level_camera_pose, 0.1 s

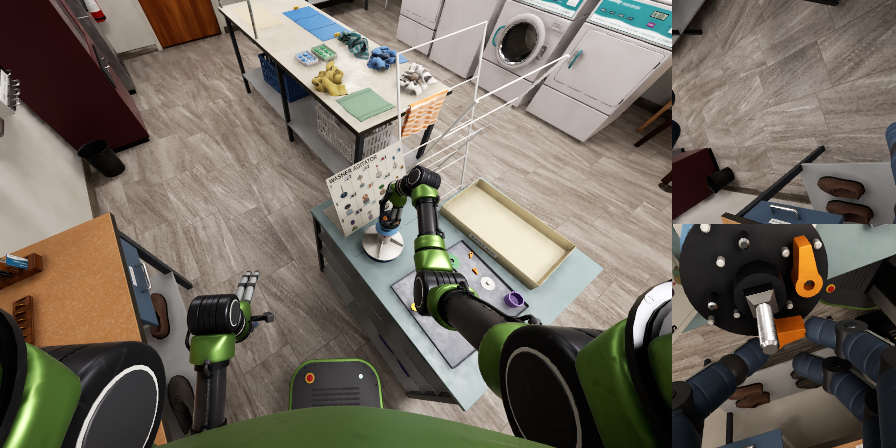R 182 796 534, -24 94 -24, 37 -14 -92, 17, tips 0 -17 145, 12 21 147, -12 12 145. L -233 722 208, -1 77 64, 1 64 -77, 126, tips 0 75 145, 12 -74 147, -12 -74 147. Base. Camera 1050, 0 84 54, 100 0 0
R545699384476594476537486408017t500500500i500500500m500500500 L442681302499577564501564423126t500500500i500500500m500500500 B500500500

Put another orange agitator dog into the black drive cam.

R545701384476594476536486408002t500504499i500493498
